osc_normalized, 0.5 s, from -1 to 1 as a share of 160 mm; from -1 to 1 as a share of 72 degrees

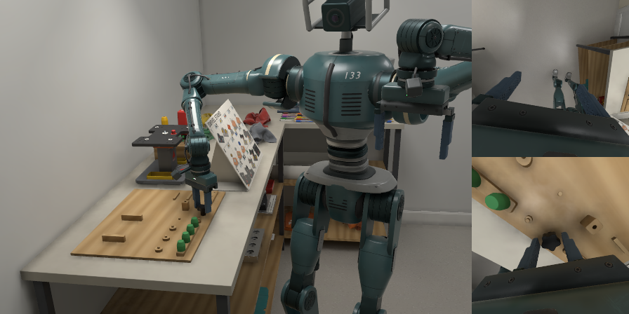R 313 -361 39, 0 0 -100, -18 -98 0, 44. L 476 325 392, 0 0 -100, 0 -100 0, 110. Base. Camera 1353 554 673, -76 -56 -32, -58 81 -4

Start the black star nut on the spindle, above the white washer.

[-0.001, 0.001, -0.011, 0.002, -0.006, 0.001, 0.64, 0.000, 0.000, 0.000, 0.000, 0.000, 0.000, -1.00, 0.000, 0.000, 0.000]
